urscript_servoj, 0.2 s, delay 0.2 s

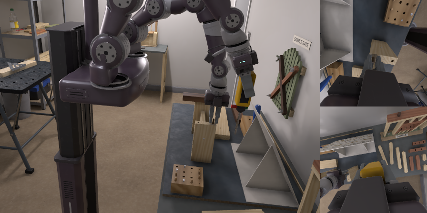R joints 0 16 5 115 1 20 0, 494 -188 1290, 38 1 -92, -1 -100 -1, 46. L joints -21 48 16 96 0 20 -71, 439 46 1065, 0 0 -100, -100 2 0, 14. Torso joints 963. Base. Camera 280 -1007 1572, -6 91 -41, 99 9 6
servoj([-0.0028, 0.2874, 0.0950, 2.0125, 0.0113, 0.3513, -0.0003]) # right
rq_move(130) # right
servoj([-0.3608, 0.8316, 0.2841, 1.6721, 0.0039, 0.3459, -1.2379]) # left
rq_move(217) # left
set_torso([0.963])
set_base([0.000, 0.000, 0.0000])

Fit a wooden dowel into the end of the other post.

servoj([-0.0030, 0.2863, 0.0941, 2.0124, 0.0110, 0.3536, 0.0001]) # right
rq_move(157) # right
servoj([-0.3597, 0.7841, 0.2747, 1.6976, 0.0042, 0.3776, -1.2390]) # left
